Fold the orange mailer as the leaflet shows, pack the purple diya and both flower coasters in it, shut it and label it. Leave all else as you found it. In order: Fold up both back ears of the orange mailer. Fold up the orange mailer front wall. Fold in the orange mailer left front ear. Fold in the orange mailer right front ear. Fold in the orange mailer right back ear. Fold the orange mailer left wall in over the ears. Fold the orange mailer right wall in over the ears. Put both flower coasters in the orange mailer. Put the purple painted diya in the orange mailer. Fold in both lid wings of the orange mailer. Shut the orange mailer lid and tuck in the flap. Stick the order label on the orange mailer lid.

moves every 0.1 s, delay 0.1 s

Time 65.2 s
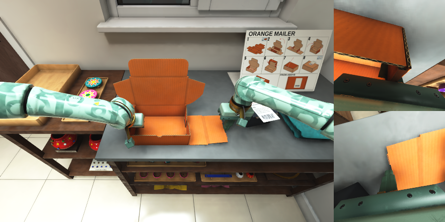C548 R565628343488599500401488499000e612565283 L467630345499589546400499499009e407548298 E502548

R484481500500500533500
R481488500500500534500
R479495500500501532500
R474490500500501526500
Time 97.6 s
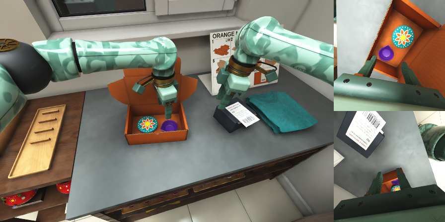C548 R547589342488599501492500400038e606542292 L498600342500600500465500594068e435536307 E502548

R480481517500493495500 L447472504500508501493
R480481518500493496500 L446474504499508501500
R480481520501493495503 L445474504499508500493
R481483521501493495500 L446475504499508500500
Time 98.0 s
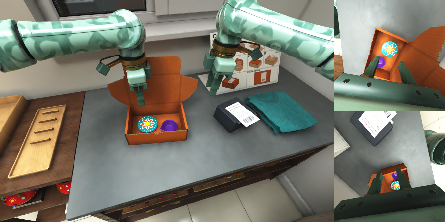C548 R539581350495600499503499400038e592536299 L476588344500600500476500597053e417530302 E502548

R483487524501494496500 L447476508500507501494
R486495529 L450479515500507501500
R490501530 L463488524499505501500
R494504528 L482499533
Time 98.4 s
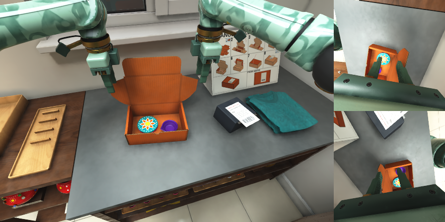C548 R531576360500600499511499401041e575533304 L454578347500600500487500599040e404528296 E502548

R498504519 L496505529500501500500
R500502509 L501504515
R500500502
hold
